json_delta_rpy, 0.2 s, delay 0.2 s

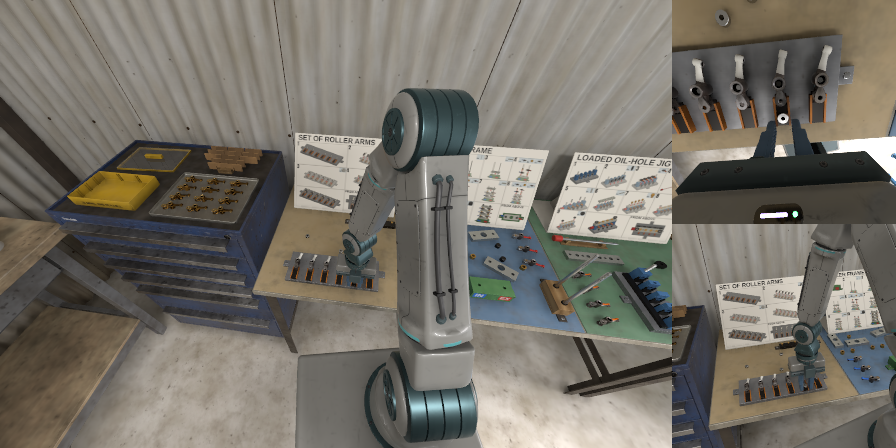R 395 58 35, 0 0 -100, -21 -98 0, 22. Base. Head -4 48. Camera 2 145 756, 67 -5 -74, -7 -100 0

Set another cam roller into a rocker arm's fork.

{"arm": {"position": {"x": 0.3, "y": 0.3, "z": -0.4}}}
